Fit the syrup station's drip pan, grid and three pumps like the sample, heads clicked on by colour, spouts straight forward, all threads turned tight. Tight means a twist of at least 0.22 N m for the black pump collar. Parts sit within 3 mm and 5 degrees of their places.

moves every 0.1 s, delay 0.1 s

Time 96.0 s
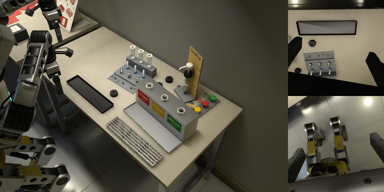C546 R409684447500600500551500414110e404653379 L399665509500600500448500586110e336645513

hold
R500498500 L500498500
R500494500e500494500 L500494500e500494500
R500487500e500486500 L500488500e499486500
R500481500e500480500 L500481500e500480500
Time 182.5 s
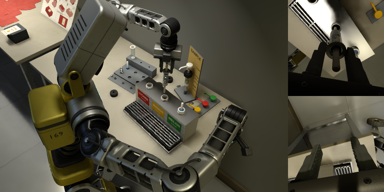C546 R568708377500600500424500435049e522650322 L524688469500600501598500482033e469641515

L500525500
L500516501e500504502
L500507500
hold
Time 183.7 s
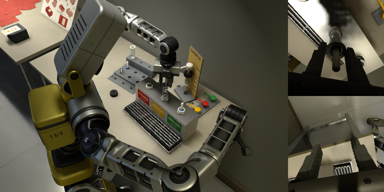C546 R568707377500600500424500435049e522650322 L524707468500600501598500482033e471649517

L500535500500501500500e504514501
L500528500e503509500
L500518500
L500511500
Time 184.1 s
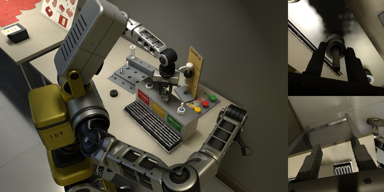C546 R568707377500600500424500435049e522650322 L524721468500600501598500481033e473655517

L500505500
hold
hold
L500501500500500500513
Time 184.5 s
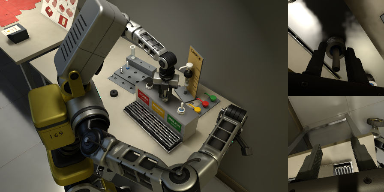C546 R568707377500600500424500435049e522650322 L524724468500600501598500481033e474656517

hold
hold
hold
L500494500
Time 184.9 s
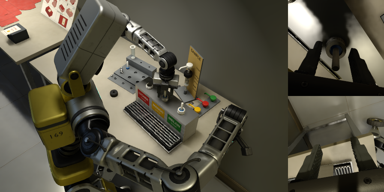C546 R568707377500600500424500435049e522650322 L524725468500600501598500481046e474656517

L500484500
L499471501
L498460502
L493462508500499500478
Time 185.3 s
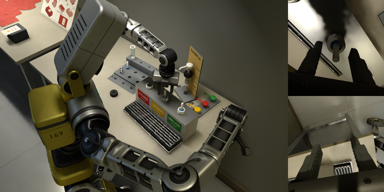C546 R568707377500600500424500435049e522650322 L524718468500600501598500481046e473654517

L485474517500497500500e480488514
L477492527500496500500e472495522
L471508533500496501500e466503527
L467518537500496501500e462510529
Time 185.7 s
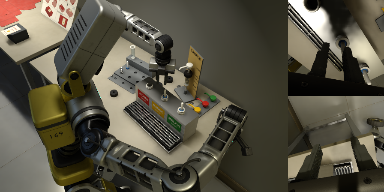C546 R568707377500600500424500435049e522650322 L518707475501600501599499484024e465649523

L466520538500496500500e458513528
L466521537500495500500e456514525
L467521537500495501500e456515521
L467521537500496501500e455515517
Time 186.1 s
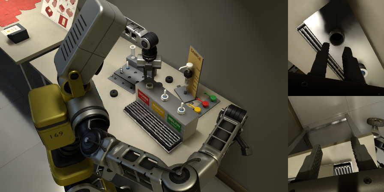C546 R568707377500600500424500435049e522650322 L504715490501600500600499491024e447654534

L467520538500496500500
L467521537500495500500
L467523536500495500500
L468524536500496501500
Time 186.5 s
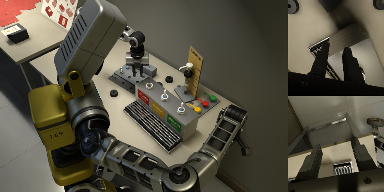C546 R568707377500600500424500435049e522650322 L490724506501600500600499497024e427661541

L468525536501496501500
L469526535501496500500
L469526535500496500500
L469526536500495500500
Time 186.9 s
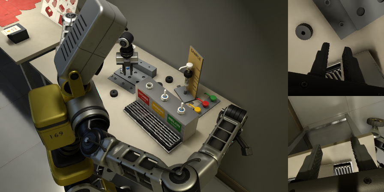C546 R568707377500600500424500435049e522650322 L476735521500600500600500504024e407669540

L468526536501495500500
L468525535501496500500
L469525534500496500500
L472523531500496500500
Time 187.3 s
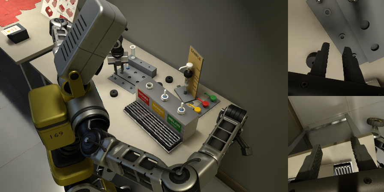C546 R568707377500600500424500435049e522650322 L463746537500600500599500510024e393673536

L477520526500497500500
L483514520501498500500
L489509513501498501500
L494505507e498504497
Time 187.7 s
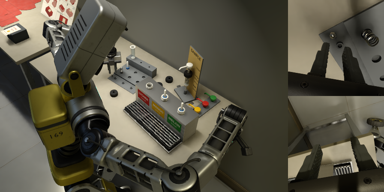C546 R568707377500600500424500435049e522650322 L453754548500600500599500515024e387674533

Le498504499
hold
L500500500500500500500
hold
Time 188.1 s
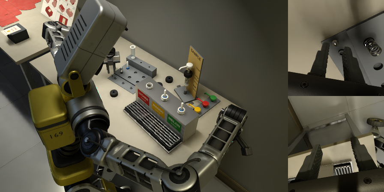C546 R568707377500600500424500435049e522650322 L451756550500600501599500516024e386675533

L500505500
L500514499499499500500
L500519499
L500517500
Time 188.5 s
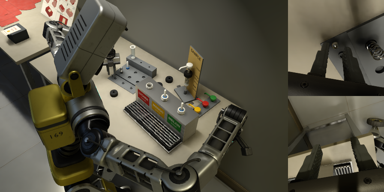C546 R568707377500600500424500435049e522650322 L451759550500600500599500516024e387674533

L500511500
L500505499
hold
L500500500
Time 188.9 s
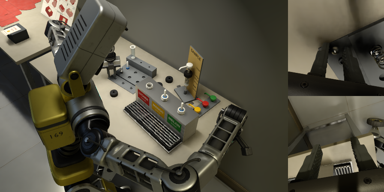C546 R568707377500600500424500435049e522650322 L451763549500600500599500517024e390674535

L500500500500500499486
hold
L500500500500500500500
hold
hold
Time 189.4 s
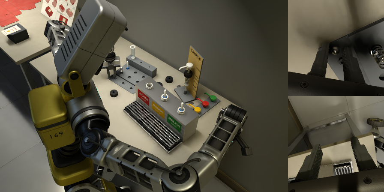C546 R568707377500600500424500435049e522650322 L451763549501600500599499517024e389674535

hold
L500498500
L501490501500500500497
L503480503
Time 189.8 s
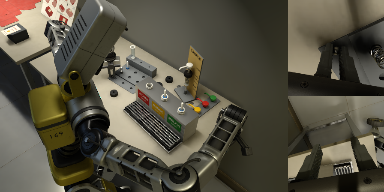C546 R568707377500600500424500435049e522650322 L451763549500600500599500517012e389674535

L509468507500502500500
L516460513500503500500
L523459520500504500500
L528462523500504500500
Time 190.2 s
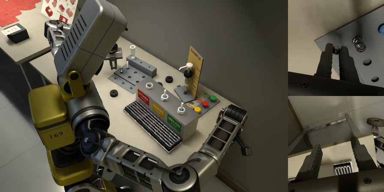C546 R568707377500600500424500435049e522650322 L456749554501600500599499514012e388674534

L530464524500504500500
L530465524500504500500
L528467523500505500500
L525472521500504500500
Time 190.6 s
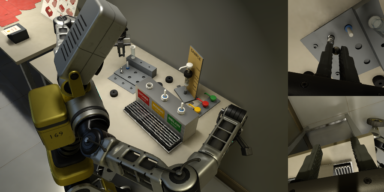C546 R568707377500600500424500435049e522650322 L468733564501600499600499508012e399671538

L521480518501503500500
L518488515501503500500
L518494516500503500500
L519498517500503500500
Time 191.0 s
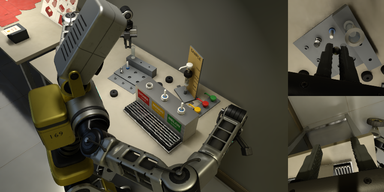C546 R568707377500600500424500435049e522650322 L477725571501600500600499502012e410668541

L516500514
L511501509501502500500
hold
L502500501
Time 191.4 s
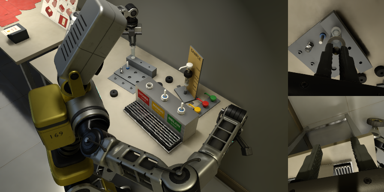C546 R568707377500600500424500435049e522650322 L483725576500600500600500499012e420667541

hold
hold
L499504500
L499507500
L499507500
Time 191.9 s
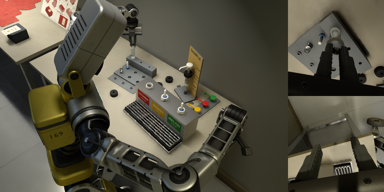C546 R568707377500600500424500435049e522650322 L483726576501600500600499499012e420667541

L500505500
L500503500
L500502500500500501508
hold
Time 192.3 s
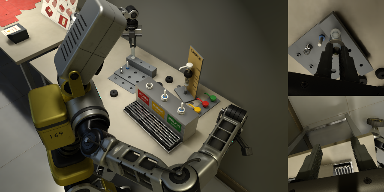C546 R568707377500600500424500435049e522650322 L483728576500600500600500499012e420667541

hold
hold
L500498499
L499491498
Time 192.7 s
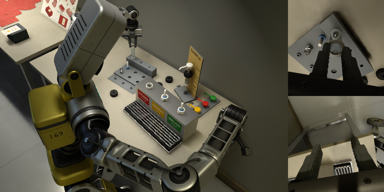C546 R568707377500600500424500435049e522650322 L483728576500600500600500499020e421667541

L496486495500500500511
L488490487
L480501478
L476516474
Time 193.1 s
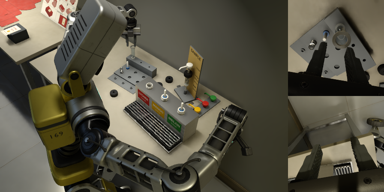C546 R568707377500600500424500435049e522650322 L480725572500600500600501499031e417667541

L477529473
L479537475
L482538479
L485534483
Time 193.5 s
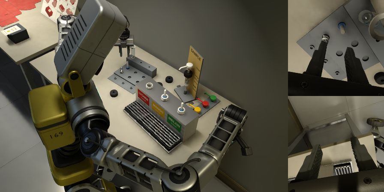C546 R568707377500600500424500435049e522650322 L470737562500600500600500499031e404670540

L488528487
L492518491
L495511494
L498505497
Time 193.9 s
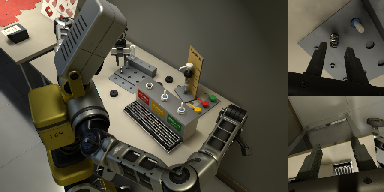C546 R568707377500600500424500435049e522650322 L466747556500600500600500499031e400672538

hold
hold
L500509501500500499500
L500518501
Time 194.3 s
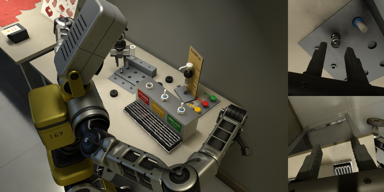C546 R568707377500600500424500435049e522650322 L466748556500600500600500499031e399672538

L500520500
L501514500
L500507500
L500503500
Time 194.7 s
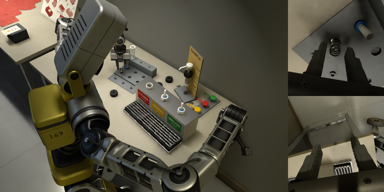C546 R568707377500600500424500435049e522650322 L466755556500600500600500499031e401673539

hold
hold
L500500500500500500483
hold
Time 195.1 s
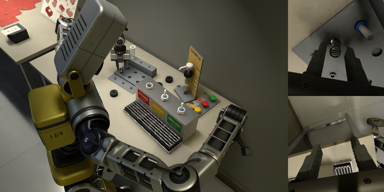C546 R568707377500600500424500435049e522650322 L466756556500600500600500499031e401673539

hold
hold
L500498500
L501489500500500500497
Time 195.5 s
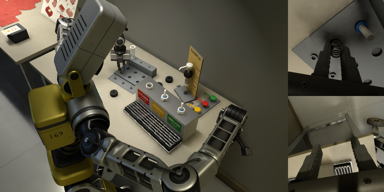C546 R568707377500600500424500435049e522650322 L466756556500600500600500499017e401673539

L502477502
L506464507500501500500
L510455512500503500500
L515452517500505500500e511491503
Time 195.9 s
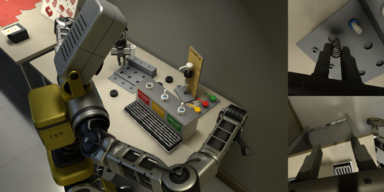C546 R568707377500600500424500435049e522650322 L467744558501600500600499498017e400672539

Re499497500 L518452521500505500500e518488504
L520455524500505500500
L521458525500506500500
L521470524500506500500
